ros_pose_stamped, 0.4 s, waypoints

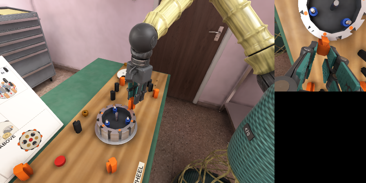R 615 -20 121, 0 0 -100, 90 -44 0, 22. Camera 518 389 463, 18 -78 -60, -95 -30 10
pose: {position: {x: 0.6149, y: -0.0205, z: 0.1207}, orientation: {x: -0.849, y: -0.528, z: 0.002, w: 0.001}}
gripper: {position: 0.0221}

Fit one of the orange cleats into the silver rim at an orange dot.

pose: {position: {x: 0.6148, y: -0.0207, z: 0.1165}, orientation: {x: -0.849, y: -0.528, z: 0.002, w: 0.001}}
gripper: {position: 0.0000}
